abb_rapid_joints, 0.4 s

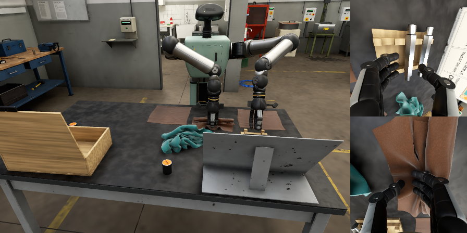R joints 110 2 -121 89 -60 17 5, 534 22 19, 5 1 -100, -99 12 -5, 15, tips 0 -18 145, 23 15 146, 0 15 147, -23 16 147. L joints 113 41 -121 99 -54 -6 -39, 665 235 79, 44 -5 -89, 89 -9 45, 42, tips 0 31 145, 23 -29 147, 0 -29 147, -23 -29 146. Torso joints 691. Base. Camera 1679 -106 666, -88 -7 -46, -6 100 -3
T_ROB_R: MoveAbsJ [109.6,1.9,-120.8,89.3,-59.5,17.1,4.5], vmax, fine, tool0;
T_ROB_R: g_MoveTo 15.3;
T_ROB_R: Set_thumb [0.0,-17.6,144.9];
T_ROB_R: Set_index [23.0,14.6,145.9];
T_ROB_R: Set_middle [0.0,15.5,146.8];
T_ROB_R: Set_ring [-23.0,16.3,146.7];
T_ROB_L: MoveAbsJ [112.9,41.0,-121.4,98.8,-54.3,-6.1,-39.0], vmax, fine, tool0;
T_ROB_L: g_MoveTo 42.1;
T_ROB_L: Set_thumb [0.0,30.8,144.8];
T_ROB_L: Set_index [23.0,-29.0,146.7];
T_ROB_L: Set_middle [0.0,-29.0,146.6];
T_ROB_L: Set_ring [-23.0,-29.1,146.3];
Set_torso [691.0];
Set_base [0.0,0.0,0.0];

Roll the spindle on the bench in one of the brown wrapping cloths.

T_ROB_R: MoveAbsJ [109.8,2.5,-119.6,92.8,-60.0,15.6,7.1], vmax, fine, tool0;
T_ROB_R: g_MoveTo 16.3;
T_ROB_R: Set_thumb [0.0,-17.6,145.0];
T_ROB_R: Set_index [23.0,16.8,147.0];
T_ROB_R: Set_middle [0.0,16.3,146.9];
T_ROB_R: Set_ring [-23.0,16.3,146.8];
T_ROB_L: g_MoveTo 41.7;
T_ROB_L: Set_thumb [0.0,30.6,144.8];
T_ROB_L: Set_index [23.0,-29.3,146.7];
T_ROB_L: Set_middle [0.0,-28.8,146.6];
T_ROB_L: Set_ring [-23.0,-29.2,146.3];
